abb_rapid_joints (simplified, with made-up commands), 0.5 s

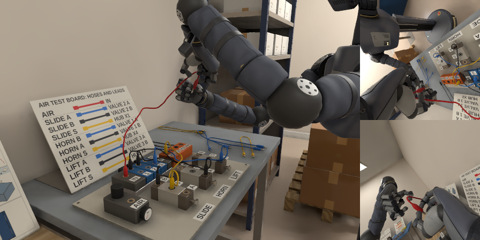R joints 47 9 -40 82 125 -34 -5, 562 126 1137, -36 93 6, 85 30 43, 1, tips 19 35 106, 19 55 107, 6 45 63, -10 43 56, -22 42 51. L joints 83 39 -46 83 114 -102 -134, 559 156 1168, 52 -59 -61, 85 30 44, 13, tips 17 -27 106, 17 -66 108, 6 -44 75, -10 -40 66, -21 -39 60. Torso joints 675. Base. Camera 448 938 1251, 18 -95 -25, -98 -19 0
T_ROB_R: MoveAbsJ [46.7,9.2,-39.8,81.6,125.3,-33.6,-5.0], v10, fine, tool0;
T_ROB_R: g_MoveTo 0.5;
T_ROB_R: Set_thumb [19.1,34.6,106.3];
T_ROB_R: Set_index [19.0,55.0,106.6];
T_ROB_R: Set_middle [6.1,45.3,62.7];
T_ROB_R: Set_ring [-10.2,42.8,55.5];
T_ROB_R: Set_little [-21.9,42.2,50.8];
T_ROB_L: MoveAbsJ [82.9,39.4,-46.0,82.6,113.6,-102.2,-133.6], v10, fine, tool0;
T_ROB_L: g_MoveTo 12.8;
T_ROB_L: Set_thumb [17.2,-27.3,106.3];
T_ROB_L: Set_index [17.3,-66.3,107.9];
T_ROB_L: Set_middle [5.9,-43.8,74.5];
T_ROB_L: Set_ring [-10.2,-40.5,66.0];
T_ROB_L: Set_little [-21.0,-39.5,59.6];
Set_torso [674.8];
Set_base [0.0,0.0,0.0];

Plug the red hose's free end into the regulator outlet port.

T_ROB_R: g_MoveTo 0.0;
T_ROB_R: Set_thumb [20.5,53.5,95.4];
T_ROB_R: Set_index [23.1,36.6,92.3];
T_ROB_R: Set_middle [6.1,45.4,62.7];
T_ROB_R: Set_ring [-10.3,43.0,55.2];
T_ROB_R: Set_little [-21.2,41.3,51.4];
T_ROB_L: MoveAbsJ [83.3,36.7,-48.3,84.3,111.2,-101.4,-128.2], v50, fine, tool0;
T_ROB_L: g_MoveTo 12.4;
T_ROB_L: Set_thumb [16.8,-27.6,106.4];
T_ROB_L: Set_index [16.8,-66.3,107.8];
T_ROB_L: Set_middle [5.8,-43.8,74.5];
T_ROB_L: Set_ring [-10.3,-40.5,65.7];
T_ROB_L: Set_little [-20.7,-39.5,59.8];
